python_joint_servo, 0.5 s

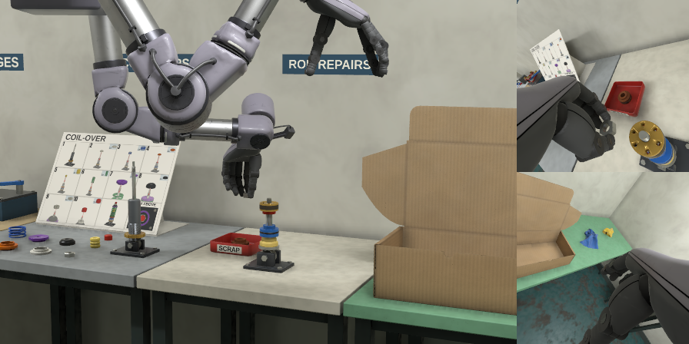R joints 23 16 126 -163 111 -170, 479 -199 1262, 0 0 -100, 100 0 0, 96, tips 15 -12 123, 26 105 124, 5 106 125, -16 106 122, -40 102 103. L joints 0 -4 87 -41 -96 105, 368 350 963, 1 1 -100, 26 -96 -1, 18, tips 15 -31 123, 22 -65 126, 5 -63 125, -12 -59 121, -31 -60 109. Torso joints 768. Base. Camera 182 -1601 1286, 11 98 -14, 99 -11 0
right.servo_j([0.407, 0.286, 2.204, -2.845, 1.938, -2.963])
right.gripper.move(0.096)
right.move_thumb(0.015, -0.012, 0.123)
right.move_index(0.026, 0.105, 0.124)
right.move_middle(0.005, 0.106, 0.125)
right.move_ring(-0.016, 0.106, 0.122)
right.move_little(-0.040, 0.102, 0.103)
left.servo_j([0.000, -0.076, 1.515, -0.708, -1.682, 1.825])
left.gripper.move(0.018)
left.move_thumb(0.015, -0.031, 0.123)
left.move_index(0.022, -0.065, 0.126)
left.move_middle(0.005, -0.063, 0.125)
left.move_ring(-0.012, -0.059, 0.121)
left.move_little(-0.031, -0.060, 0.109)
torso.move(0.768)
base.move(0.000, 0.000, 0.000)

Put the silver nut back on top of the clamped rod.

right.servo_j([0.407, 0.286, 2.203, -2.843, 1.939, -2.962])
left.servo_j([0.295, -0.063, 1.200, -0.528, -1.951, 2.298])
left.gripper.move(0.003)
left.move_thumb(0.017, -0.042, 0.120)
left.move_index(0.021, -0.057, 0.123)
left.move_middle(0.005, -0.060, 0.124)
left.move_little(-0.031, -0.059, 0.109)
